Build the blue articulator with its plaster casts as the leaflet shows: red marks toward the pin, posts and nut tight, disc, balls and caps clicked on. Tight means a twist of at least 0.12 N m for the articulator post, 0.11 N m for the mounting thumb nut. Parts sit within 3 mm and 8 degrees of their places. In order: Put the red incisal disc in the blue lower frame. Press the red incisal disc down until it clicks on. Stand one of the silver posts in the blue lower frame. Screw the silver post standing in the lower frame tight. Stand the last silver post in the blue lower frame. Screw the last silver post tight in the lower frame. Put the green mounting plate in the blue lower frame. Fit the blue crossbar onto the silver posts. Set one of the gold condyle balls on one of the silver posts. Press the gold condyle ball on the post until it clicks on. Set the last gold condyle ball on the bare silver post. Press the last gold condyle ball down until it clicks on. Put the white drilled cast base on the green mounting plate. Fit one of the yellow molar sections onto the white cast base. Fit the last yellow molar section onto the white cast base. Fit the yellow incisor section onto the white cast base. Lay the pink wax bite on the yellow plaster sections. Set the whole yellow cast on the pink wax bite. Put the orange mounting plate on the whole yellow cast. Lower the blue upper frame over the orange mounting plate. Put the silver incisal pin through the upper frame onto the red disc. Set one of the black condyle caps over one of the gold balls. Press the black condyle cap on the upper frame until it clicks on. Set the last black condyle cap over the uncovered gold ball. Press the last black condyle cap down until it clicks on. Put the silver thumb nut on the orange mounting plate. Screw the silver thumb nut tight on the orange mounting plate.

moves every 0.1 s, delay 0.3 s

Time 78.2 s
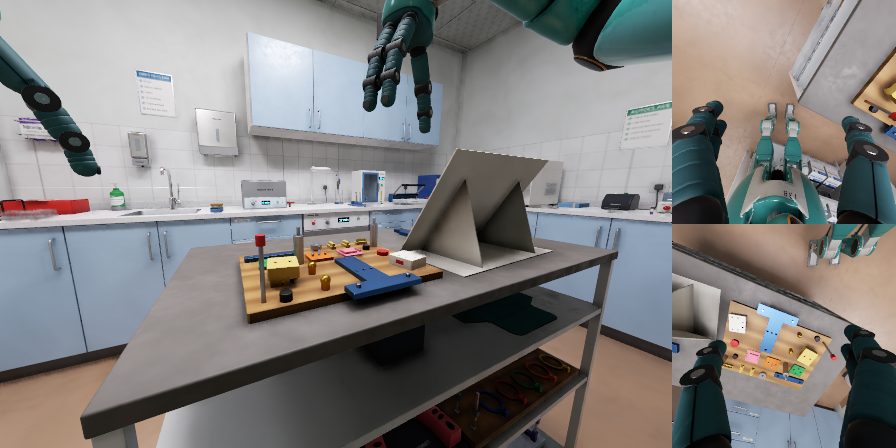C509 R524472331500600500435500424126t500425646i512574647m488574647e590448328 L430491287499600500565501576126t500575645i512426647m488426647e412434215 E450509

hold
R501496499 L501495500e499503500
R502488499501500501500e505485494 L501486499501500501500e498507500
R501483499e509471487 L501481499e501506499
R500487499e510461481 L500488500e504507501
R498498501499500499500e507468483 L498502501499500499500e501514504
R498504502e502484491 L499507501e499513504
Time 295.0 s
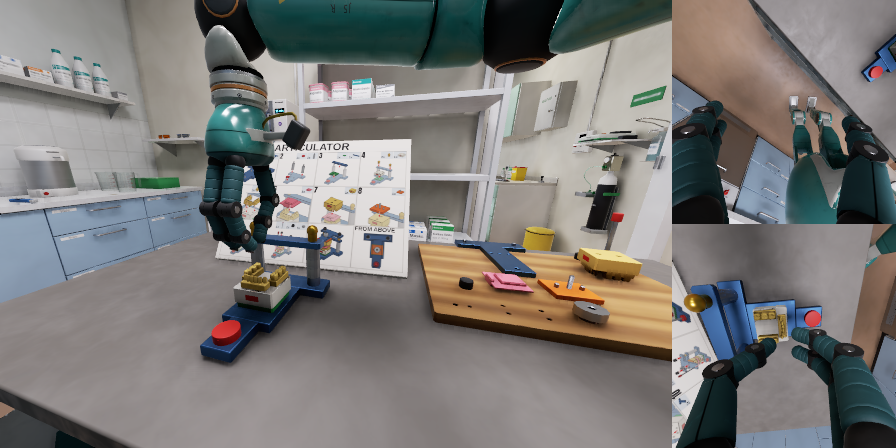C514 R473519318500600496470497405019t500481646i512518647m488517647e548462315 L419491269500600500591500541126t500575645i512426647m488426647e379446207 E476514

Ri500526495m500526495
Rt500489496
Rt500495498i500505498
hold
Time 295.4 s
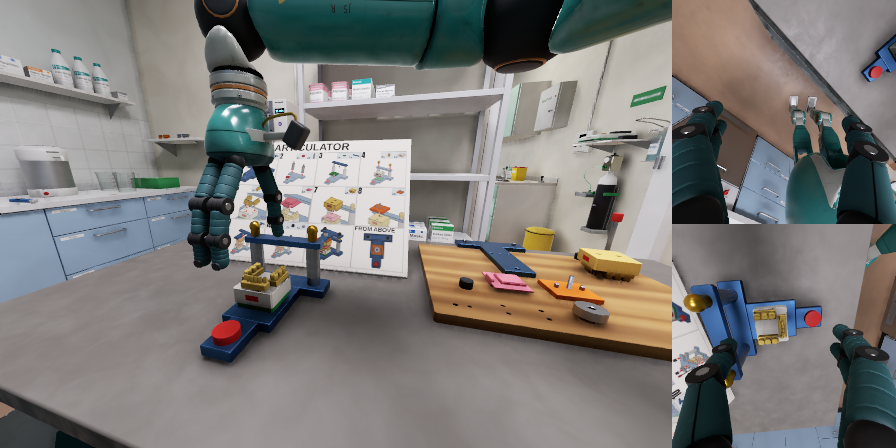C514 R473519318500600496470497405117t500432648i512566649m488566649e548462315 L419491269500600500591500541126t500575645i512426647m488426647e379446207 E476514

R500496500t500507499i500492499m500493499
R501489500t500512500i500489500m500489500
R509483502t500511499i500489499m500489499
R521480504t500509500i500489500m500489500
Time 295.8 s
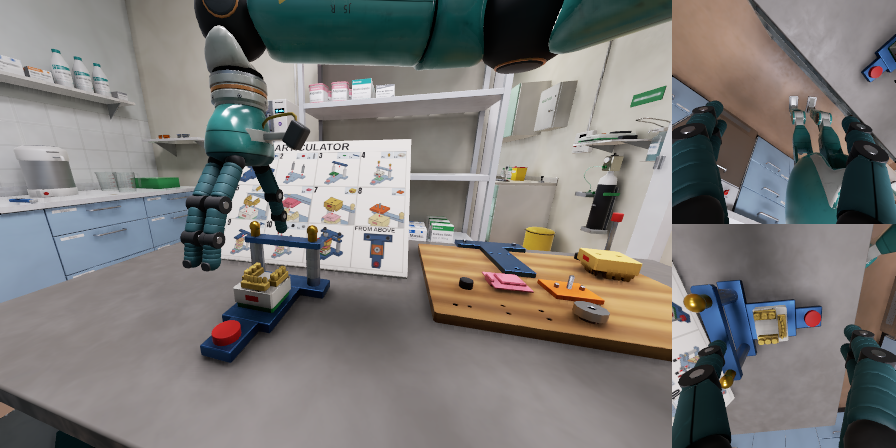C514 R473519318500600496470497405126t500425646i512573647m488573647e548462315 L419491269500600500591500541126t500575645i512426647m488426647e379446207 E476514

R532484505500499499500t500507500i500489500m500489500
R538495505501499499500t500506500i500488500m500488500
R540504506501499500500t500506500i500489500m500489500
R539508506t500506500i500489496m500489496
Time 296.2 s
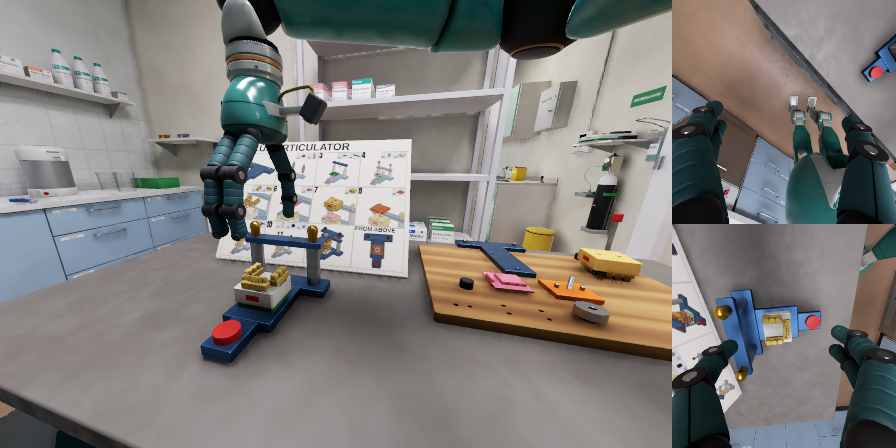C514 R480512320500600497471497404101t500440646i512558647m488558647e553459316 L419491269500600500591500541126t500575645i512426647m488426647e379446207 E476514

R539510506501499500500t500507500i500488491m500488491
R539511506t500508500i500487485m500487485
R539510506t500509496i500489488m500489488
R539510506t500509492i500496493m500496493
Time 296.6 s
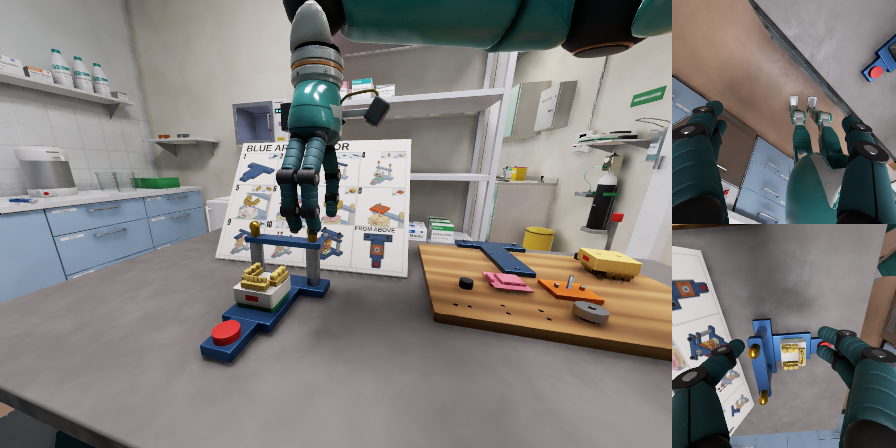C514 R497513322500600498472498404078t500447646i512542645m488543645e570459316 L419491269500600500591500541126t500575645i512426647m488426647e379446207 E476514

R539511506501499500500t500509489i500497497m500497497
R539511506t500512487i500497499m500497499
R539510506t500511491e533496484
R539510506t500503502
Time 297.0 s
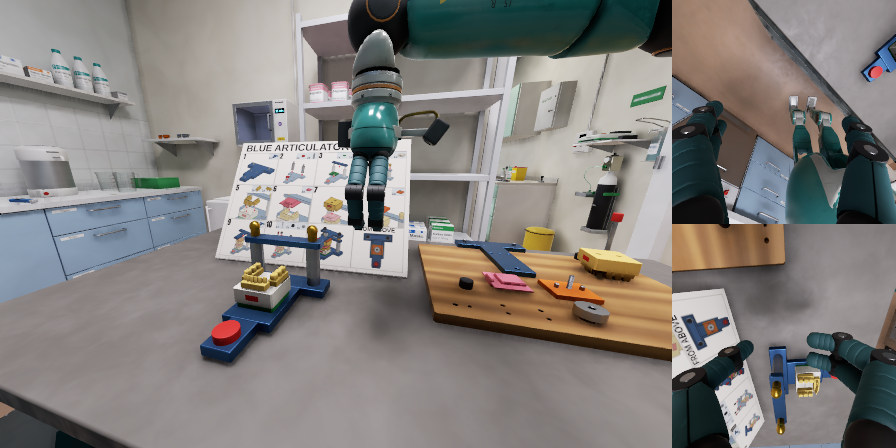C514 R515518325500600499473499404054t500459640i512530631m488530631e586460312 L419491269500600500591500541126t500575645i512426647m488426647e379446207 E476514

R539510506500499500500t500495504
R539511506t500499498
R539510507t500503495
R539510506500499499500
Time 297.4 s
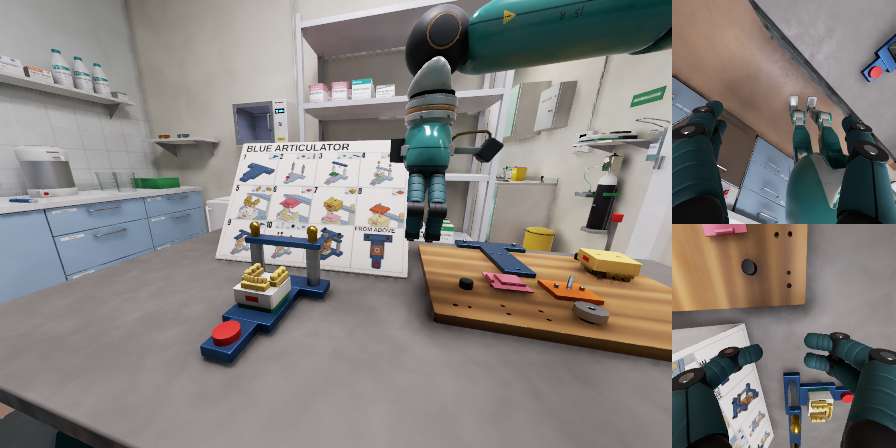C514 R532523328500600500474500404042t500469633i512528630m488528630e602459305 L419491269500600500591500541126t500575645i512426647m488426647e379446207 E476514

R539510506t500503499
R539510506
R539510506
R539511506501499500500
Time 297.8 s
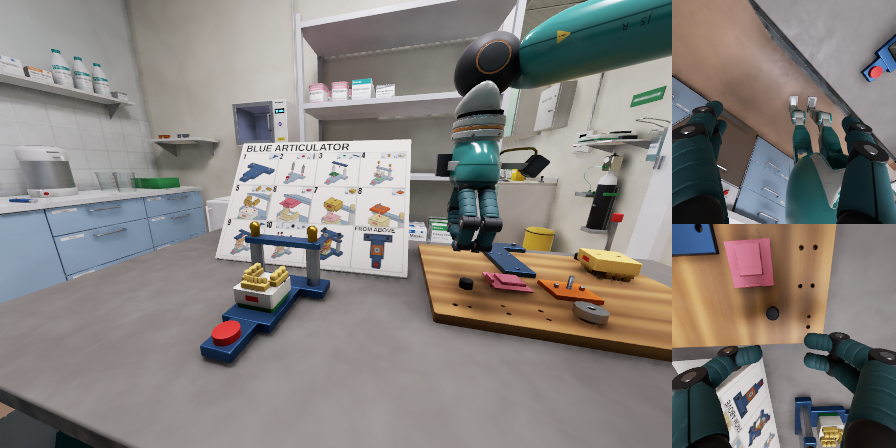C514 R550527331500600500475500403040t500470629i512527630m488528630e614458296 L419491269500600500591500541126t500575645i512426647m488426647e379446207 E476514

R533512506
R522514504
R512514502
R504511501
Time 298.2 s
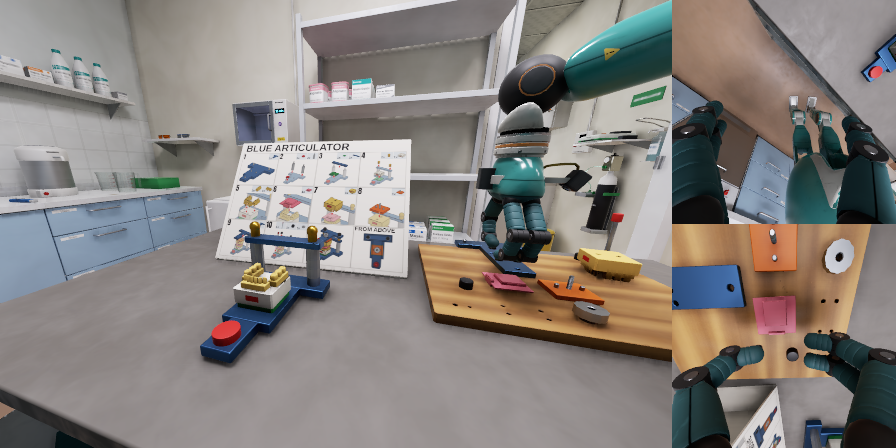C514 R567532333501600500476501403039t500471629i512527630m488528630e622455288 L419491269500600500591500541126t500575645i512426647m488426647e379446207 E476514

R501507500
hold
R500501500
hold
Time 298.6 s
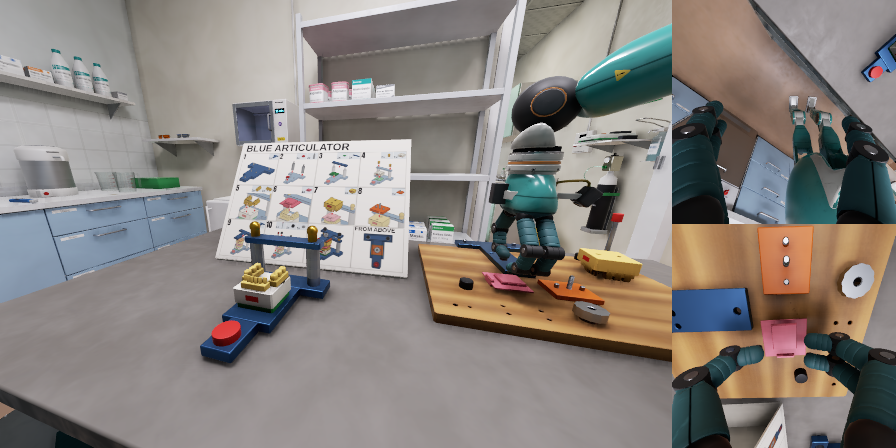C514 R572538334501600500476501403039t500471629i512527630m488528630e624455285 L419491269500600500591500541126t500575645i512426647m488426647e379446207 E476514

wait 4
R500507500t500501500i500499500m500499500
R501514499t500503499i500498499m500498499
R501514499t500501500i500499500m500499500
R500509500t500502500i500498500m500498500
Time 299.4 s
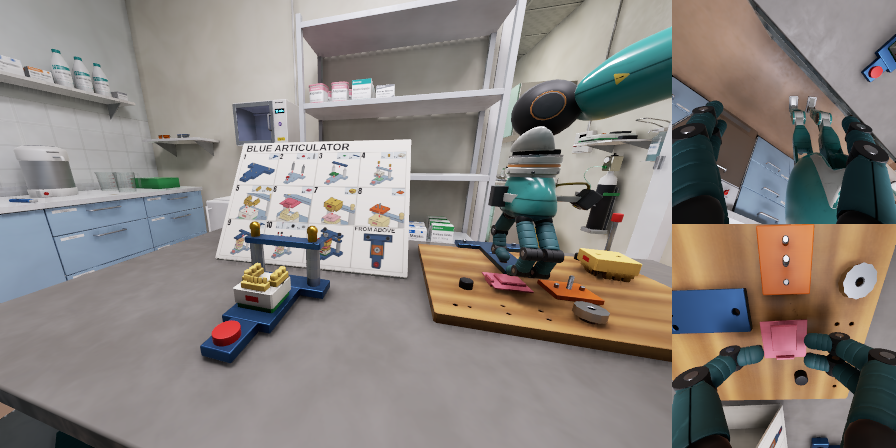C514 R572538334501600501476501403039t500471629i512527630m488528630e624456286 L419491269500600500591500541126t500575645i512426647m488426647e379446207 E476514

R500506500t500499500i500500501m500500501
Rt500502499i500498500m500498500
R500501500t500500501i500500501m500500501
hold
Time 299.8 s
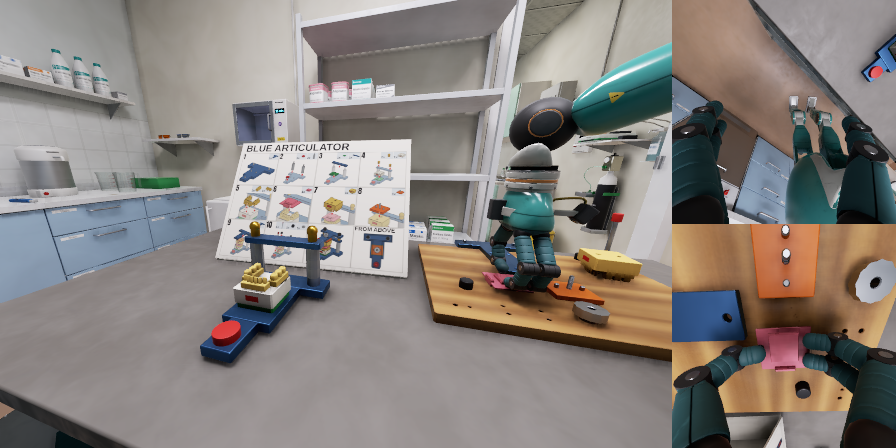C514 R572544334501600501476501403035t500473629i512526630m488526630e623458287 L419491269500600500591500541126t500575645i512426647m488426647e379446207 E476514

R500501500t500499501
hold
Rt500504500i500496500m500496500
Rt500512500i500488500m500488500
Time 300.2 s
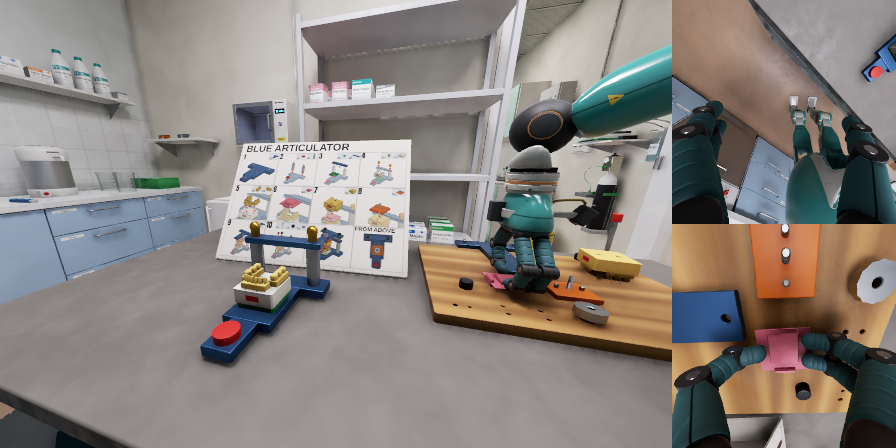C514 R572544334501600501476501403034t500474630i512525630m488525631e623458287 L419491269500600500591500541126t500575645i512426647m488426647e379446207 E476514

Ri500488500m500488500
Rt500506500i500496500m500495500
Rt500500497i500498498m500498498
Rt500504495i500495496m500495496
Rt500507494i500493495m500493495
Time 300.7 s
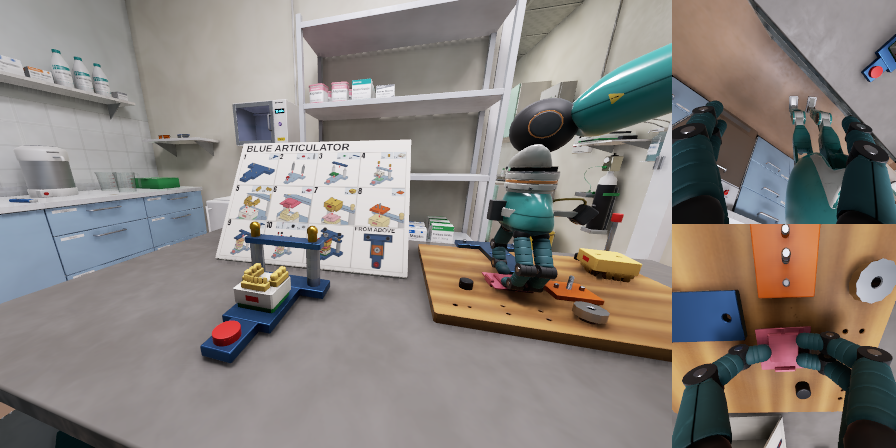C514 R572544334501600501476501403024t500479631i512520632m488520632e623458287 L419491269500600500591500541126t500575645i512426647m488426647e379446207 E476514

Ri500494497m500494497
Rt500510496i500492497m500492497
hold
hold
R500498500
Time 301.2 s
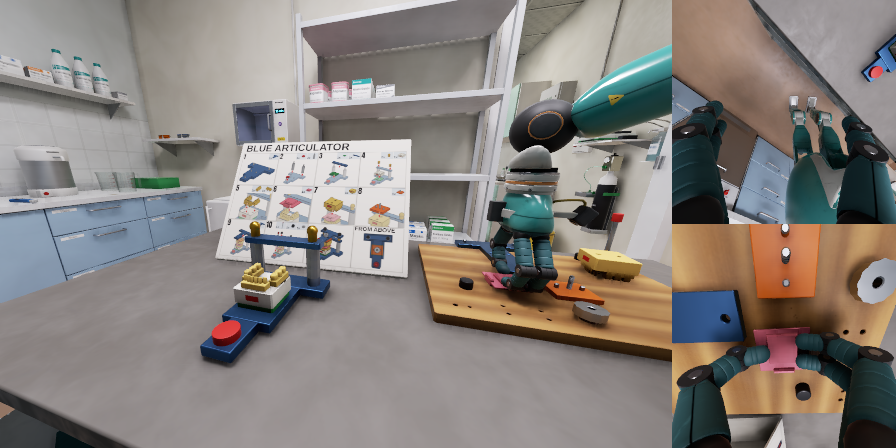C514 R572544334501600501476501403024t500478629i512519630m488519630e623458287 L419491269500600500591500541126t500575645i512426647m488426647e379446207 E476514

R499494500
R496485500500499500500
R491479499500498500500
R480480498500492500500
R470484497499484500500e489499513
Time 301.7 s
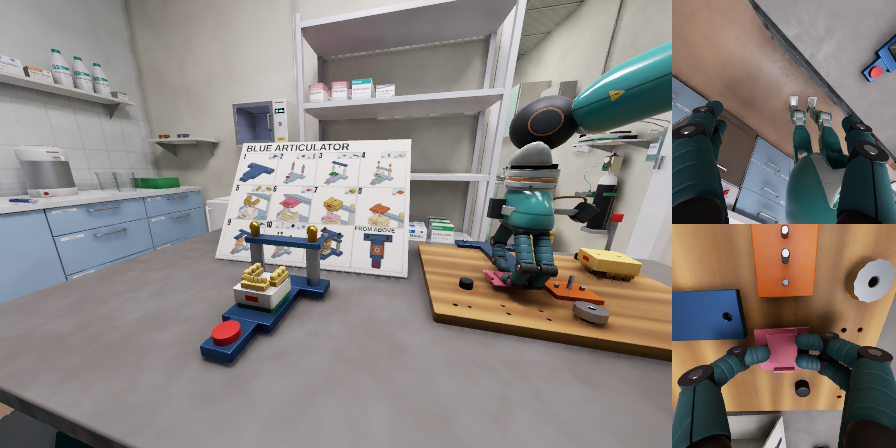C514 R572542334501600501476501403024t500478630i512519630m488519631e623457287 L419491269500600500591500541126t500575645i512426647m488426647e379446207 E476514

R461486496499480500500
R455486495500479500500
R452487495500478500500
R452486495500478500500
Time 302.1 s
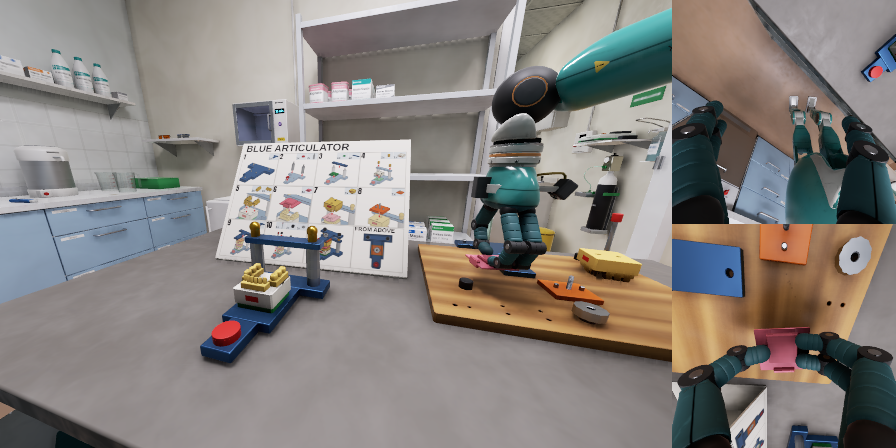C514 R561534333500600500493500400024t500478630i512519630m488519631e621456289 L419491269499600500591500541126t500575645i512426647m488426647e379446207 E476514

R452486495500478500500
R452486495500478501500
R452487495500478501500
R452487495500478500500
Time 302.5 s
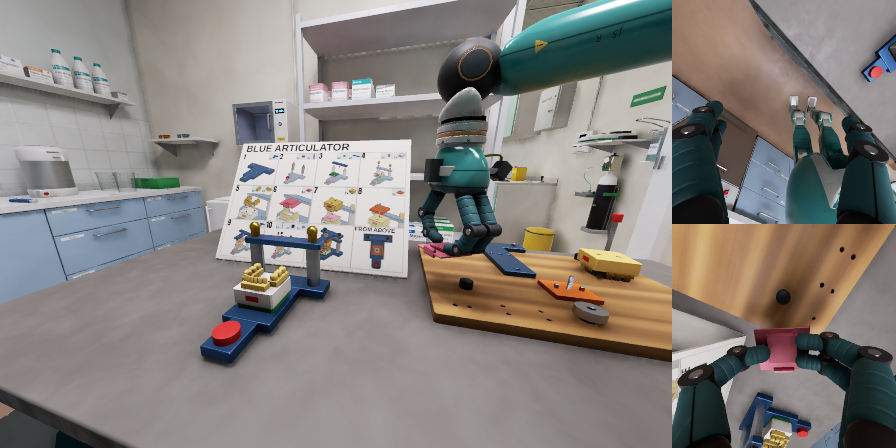C514 R540528330501600500527500404024t500478630i512519630m488519631e610460300 L419491269499600500591500541126t500575645i512426647m488426647e379446207 E476514

R451486495500478500500e456499519
R451486495500478500500e456496515
R452486495500479500500
R453486495501479500500
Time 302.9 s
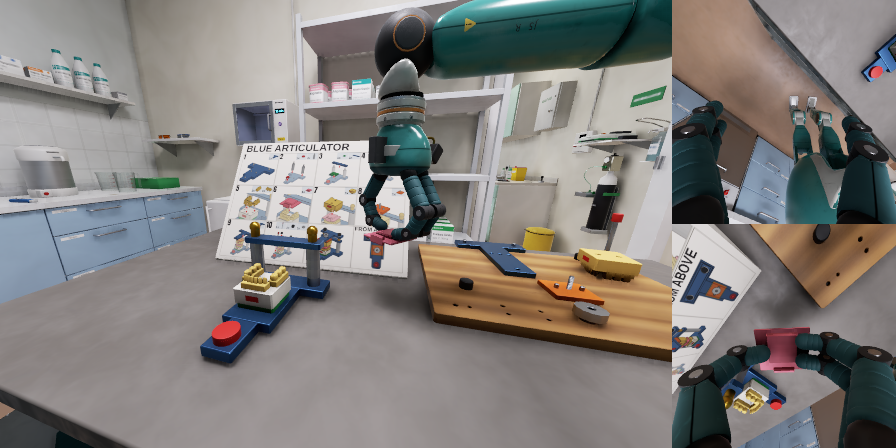C514 R518522328500600500557500418024t500478630i512519630m488519631e594462310 L419491269499600500591501541126t500575645i512426647m488426647e379446207 E476514

R454489495501478500500
R457490496500478501500
R464495497500478501500
R471502497501480500500
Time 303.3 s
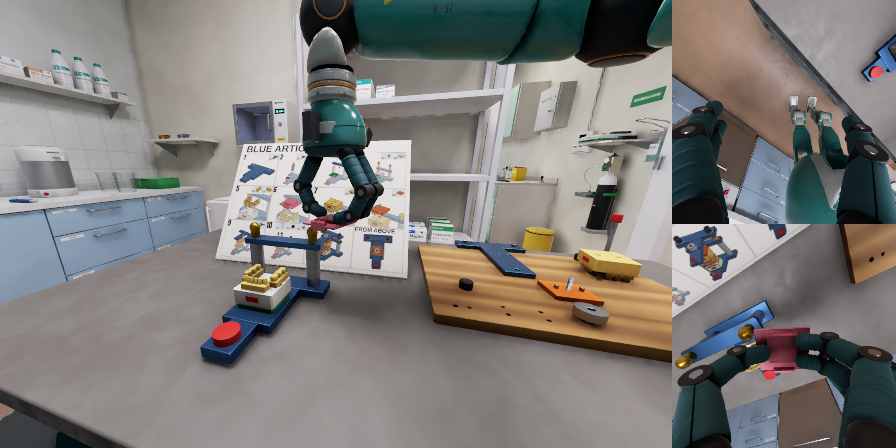C514 R497516326501600500581500442024t500478630i512519630m488519631e573461315 L419492269500600500591500541126t500575645i512426647m488426647e379446207 E476514

R473516497501487500500
R473528497500494501500
R481531498500497501500
R491527499
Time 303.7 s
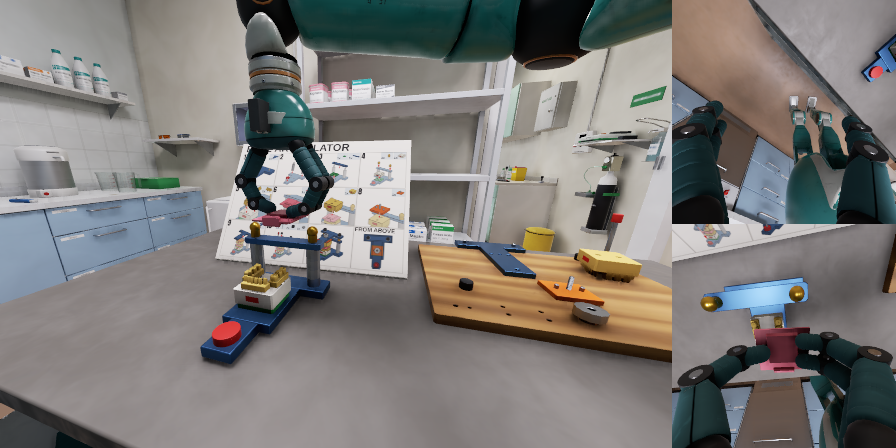C514 R482515324501600501595499470024t500478630i512519630m488519631e557461316 L419492269499600500591500541126t500575645i512426647m488426647e379446207 E476514

R498520500
R500512500
R500506500
hold
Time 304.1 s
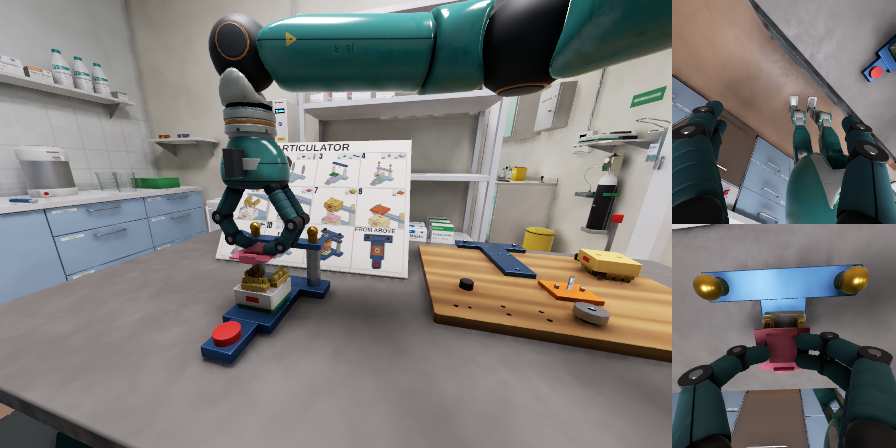C514 R475528323500600501596500474024t500478630i512519630m488519631e549468316 L419492269500600500591500541126t500575645i512426647m488426647e379446207 E476514

R500501500
hold
hold
hold
